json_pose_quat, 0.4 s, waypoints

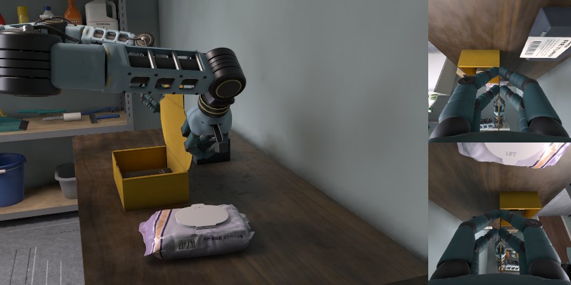R 553 -286 176, 0 65 -76, -100 0 0, 0, tips 19 -6 131, 19 7 131, -19 4 130, -19 -9 131. L 549 184 176, 1 -64 -77, 100 1 0, 0, tips 19 5 131, 19 -7 132, -19 -6 132, -19 7 131. Base. Camera 308 -1156 445, 29 92 -28, 95 -30 -1
{"right": {"position": [0.553, -0.286, 0.176], "rotation": [0.243, -0.666, 0.662, 0.243], "gripper": 0.000, "thumb": [0.019, -0.006, 0.131], "index": [0.019, 0.007, 0.131], "middle": [-0.019, 0.004, 0.130], "ring": [-0.019, -0.009, 0.131]}, "left": {"position": [0.549, 0.184, 0.176], "rotation": [0.244, 0.662, 0.667, -0.240], "gripper": 0.000, "thumb": [0.019, 0.005, 0.131], "index": [0.019, -0.007, 0.132], "middle": [-0.019, -0.006, 0.132], "ring": [-0.019, 0.007, 0.131]}, "base": [0.000, 0.000, 0.000]}

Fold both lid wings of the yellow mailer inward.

{"right": {"position": [0.554, -0.268, 0.177], "thumb": [0.019, -0.005, 0.130], "index": [0.019, 0.003, 0.129], "middle": [-0.019, 0.001, 0.129], "ring": [-0.019, -0.005, 0.129]}, "left": {"position": [0.550, 0.168, 0.176], "thumb": [0.019, 0.002, 0.130], "index": [0.019, 0.000, 0.129], "middle": [-0.019, 0.000, 0.129], "ring": [-0.019, 0.003, 0.129]}}
